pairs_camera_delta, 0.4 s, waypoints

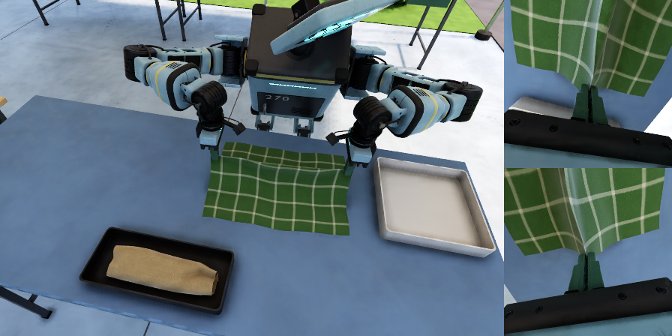R -115 -41 886, -3 67 74, -13 73 -67, 2. L 291 6 860, -4 67 74, 12 -74 67, 2. Base. Camera 750, 3 -65 -76

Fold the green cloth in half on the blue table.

R: position x=+13 y=-118 z=-31 rotation rx=-5.5 ry=-0.9 rz=+0.6 grip=-2 | L: position x=+13 y=-118 z=-31 rotation rx=-5.4 ry=-0.7 rz=+0.4 grip=-2 | base forward=+0 left=+0 turn_left=+0.0
